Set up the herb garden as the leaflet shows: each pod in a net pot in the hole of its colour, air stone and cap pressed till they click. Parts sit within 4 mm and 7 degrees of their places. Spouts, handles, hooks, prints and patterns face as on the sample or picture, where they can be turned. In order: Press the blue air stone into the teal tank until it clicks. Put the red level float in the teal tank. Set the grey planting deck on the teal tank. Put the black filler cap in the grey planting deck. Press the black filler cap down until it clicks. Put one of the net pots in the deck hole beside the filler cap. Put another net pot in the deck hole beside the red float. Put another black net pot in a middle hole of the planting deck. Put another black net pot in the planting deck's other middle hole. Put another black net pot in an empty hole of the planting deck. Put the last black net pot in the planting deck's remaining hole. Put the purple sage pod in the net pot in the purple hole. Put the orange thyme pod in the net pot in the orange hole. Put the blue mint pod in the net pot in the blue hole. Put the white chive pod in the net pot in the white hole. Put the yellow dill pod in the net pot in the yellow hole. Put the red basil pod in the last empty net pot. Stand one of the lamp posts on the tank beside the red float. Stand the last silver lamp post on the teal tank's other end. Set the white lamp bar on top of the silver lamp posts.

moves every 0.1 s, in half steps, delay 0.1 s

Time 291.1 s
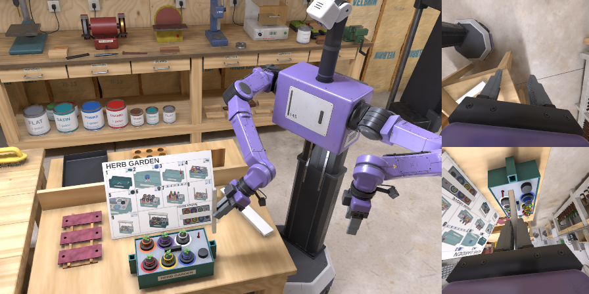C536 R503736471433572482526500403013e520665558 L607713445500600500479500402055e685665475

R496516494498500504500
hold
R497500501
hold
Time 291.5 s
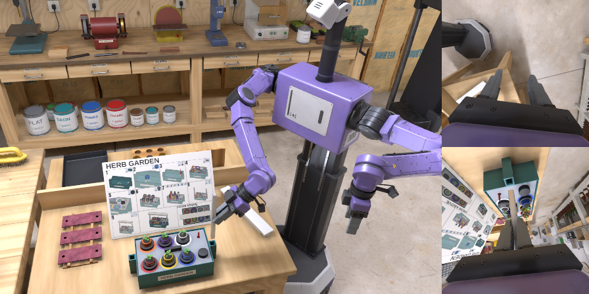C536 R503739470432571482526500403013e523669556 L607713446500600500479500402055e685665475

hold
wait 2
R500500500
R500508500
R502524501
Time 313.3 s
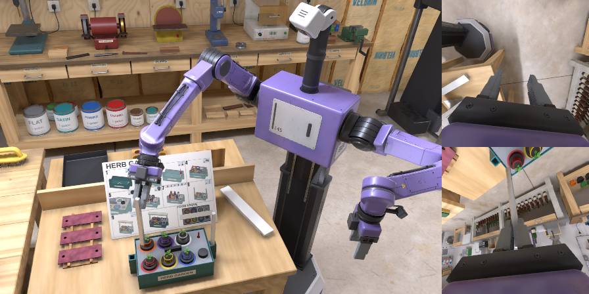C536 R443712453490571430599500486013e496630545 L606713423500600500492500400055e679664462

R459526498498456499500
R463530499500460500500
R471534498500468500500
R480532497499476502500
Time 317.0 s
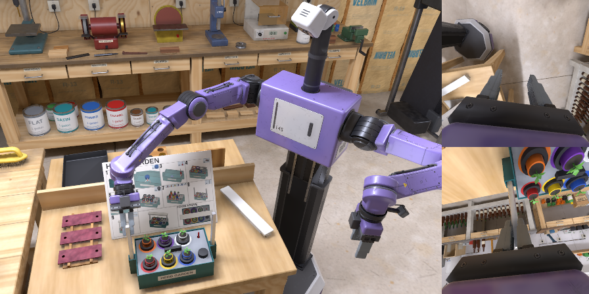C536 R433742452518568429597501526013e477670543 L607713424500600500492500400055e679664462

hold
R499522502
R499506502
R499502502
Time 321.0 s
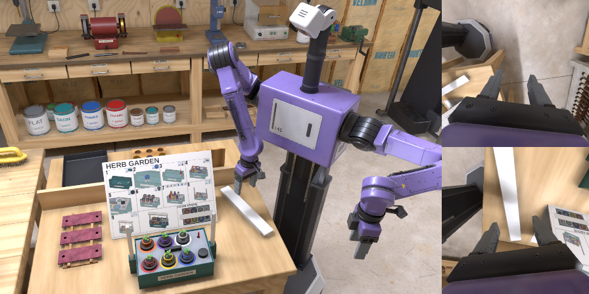C536 R532754527497600502423499436070e504624546 L605713423500600500492500400055e679664462

R510522503e528508477
Re507502492
R502502501
hold
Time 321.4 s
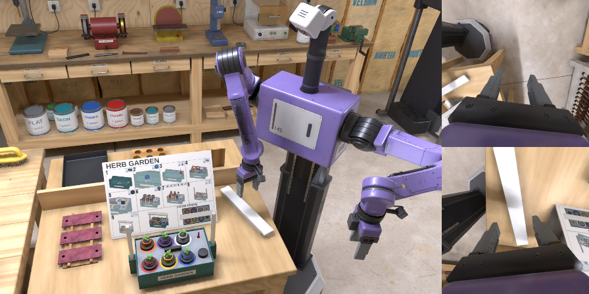C536 R535759528500600501418500442070e511625541 L605713423500600500492500400055e679664462

hold
hold
R499518497
R500538500e504534467
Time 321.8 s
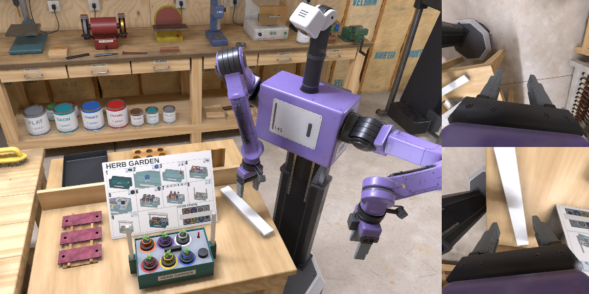C536 R535760528500600501418500442070e511625541 L606713423500600500492500400055e679664462

R500562500e490560452
R500574500498500499500
R499576497
R500572500
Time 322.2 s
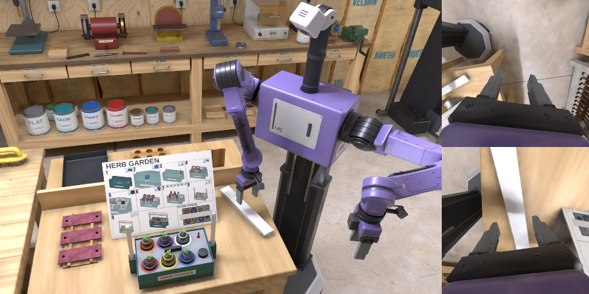C536 R535769528500600501418500442070e510634533 L606713423500600500492500400055e679664462

R500568500
R501564503
R500554500
R500540500
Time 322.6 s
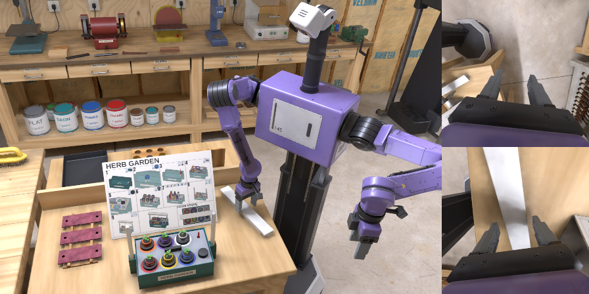C536 R535783528500600500419500442070e505648527 L605713423500600500492500400055e679664462

R498522499
hold
R500502500
hold
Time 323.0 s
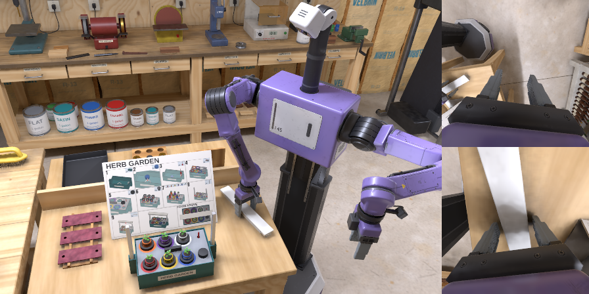C536 R535787528500600500419500442070e504654526 L605713423500600500492500400055e679664462

hold
R500500500500500500468
hold
hold
hold
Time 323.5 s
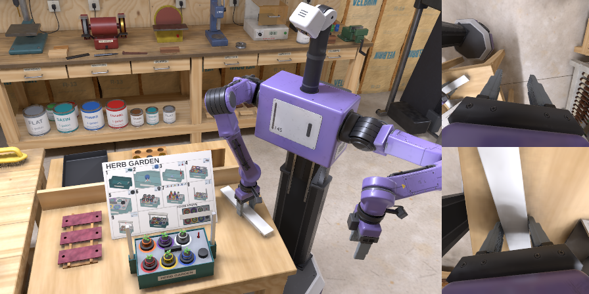C536 R535787528500600500419500442052e504654526 L605713423500600500492500400055e679664462

R502494501
R500472500
R501446498
R502416485500494500500e532406529
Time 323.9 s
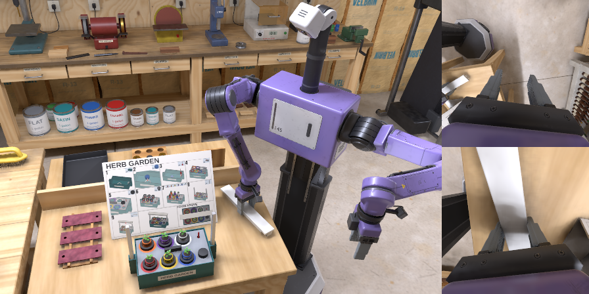C536 R535784528500600500419500442047e504653526 L605713423500600500492500400055e679664462

R505398473500488500500e535392542
R510388450500480500500e507402558
R513388433500474500500e469430566
R513390424500470500500
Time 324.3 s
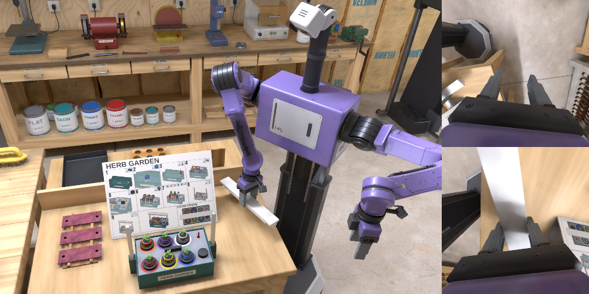C536 R537767522500600500424499436047e508636533 L606713423500600500492500400055e679664462

R515390422501468498500
R515390422501468498500
R516388421501468498500
R511390420500468500500
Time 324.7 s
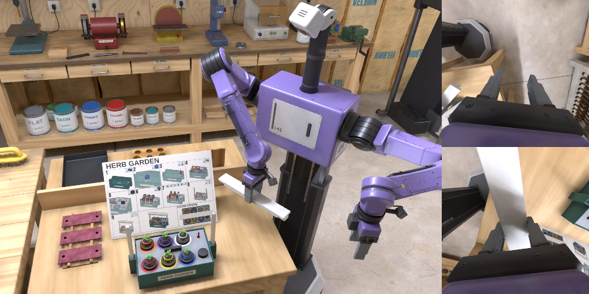C536 R539747508500600500437500422047e499629544 L605713423500600500492500400055e679664462

R503392418500466500500
R485398416500462500500e492492516
R465406415500460500500e492496514
R437422419500460500500e484504511
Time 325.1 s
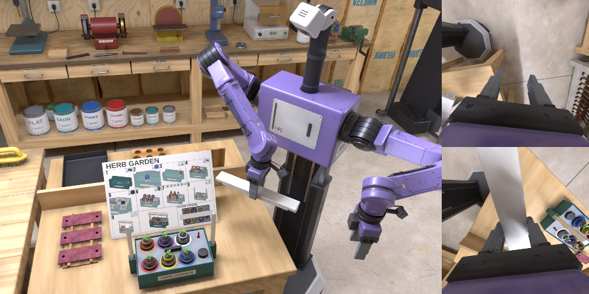C536 R539728493500600500456500410047e496627548 L606713423500600500492500400055e679664462

R413438424500460500500e479512508
R393460433500462500500e471518506
R381476442498464499500e469522505
R373492451500466500500
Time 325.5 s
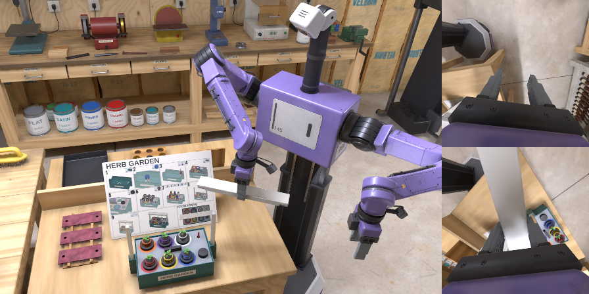C536 R526718481500600501476501403047e492628550 L606713423500600500492500400055e679665462

R371496454499468502500
R370500456499468502500
R370500456499468502500
R370500456499468502500
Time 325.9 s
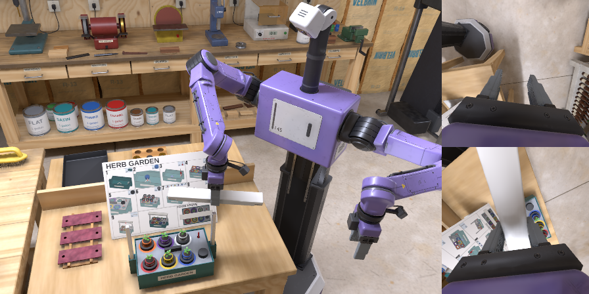C536 R503717472500600500496500400047e487634550 L605713423500600500492500400055e679664462

R372500457499468502500
R372502457499468502500
R379508460499470502500
R411522469499478502500
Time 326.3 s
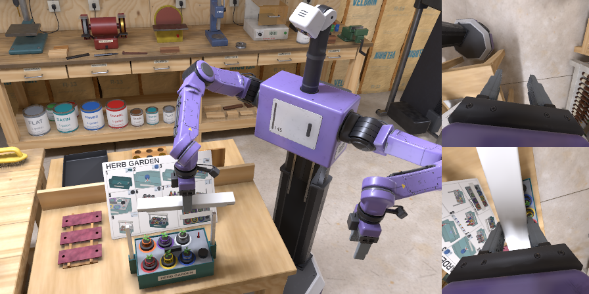C536 R480717465500600500516500401047e484642546 L605713423500600500492500400055e679664462

R449534481499488502500
R479530492
R495516497
hold
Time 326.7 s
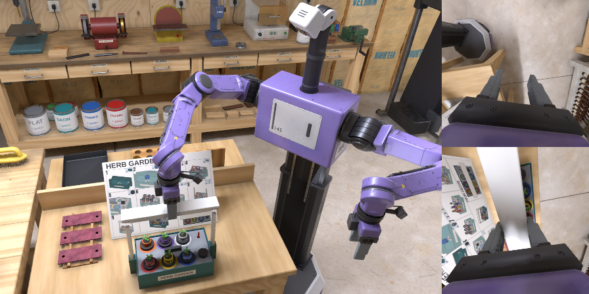C536 R467722460500600500526500403047e484650541 L605713423500600500492500400055e679664462

R502500501500498500500
hold
hold
hold
R502518501
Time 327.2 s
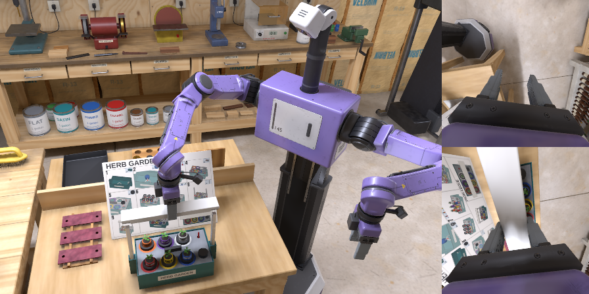C536 R467722460500600500527500404047e484651541 L605713423500600500492500400055e679664462

R502536501
R500548500
R498544499
R500536500
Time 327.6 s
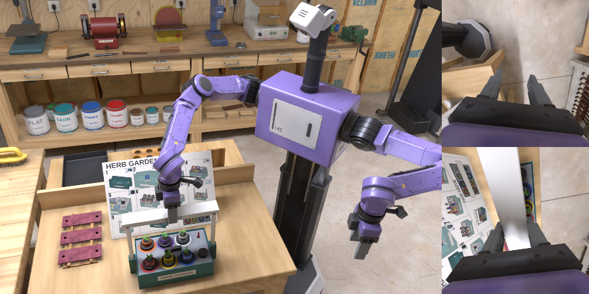C536 R468728460500600500527500404047e483653540 L605713423500600500492500400055e679664462

R502526501
R501522503
R499522502
R500516500e503504495
